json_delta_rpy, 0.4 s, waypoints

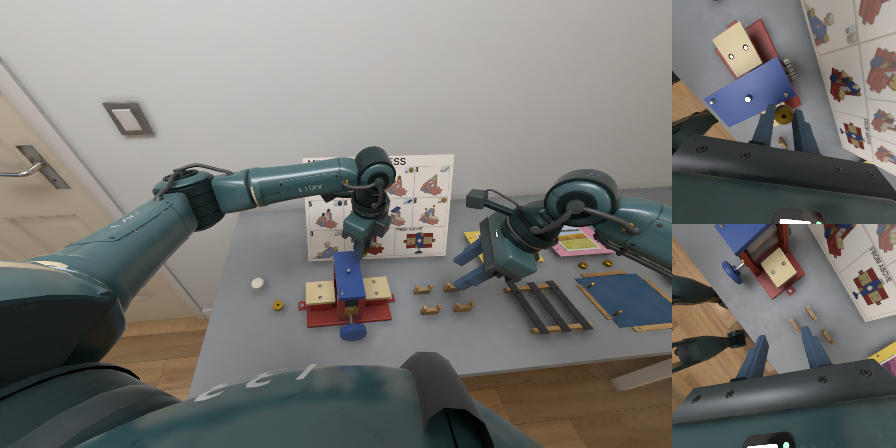R 439 -111 213, 1 35 -94, 100 1 1, 46. L 470 87 169, 1 2 -100, 96 -27 0, 25. Base. Camera 107 27 598, 68 23 -70, 32 -95 0

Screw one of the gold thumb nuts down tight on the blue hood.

{"right": {"position": {"x": -0.1, "y": -0.3, "z": -0.2}}, "left": {"position": {"x": 0.5, "y": 3.3, "z": -0.6}, "rotation": {"roll": -0.4, "pitch": 0.2, "yaw": 0.2}, "grip": 0.00}}
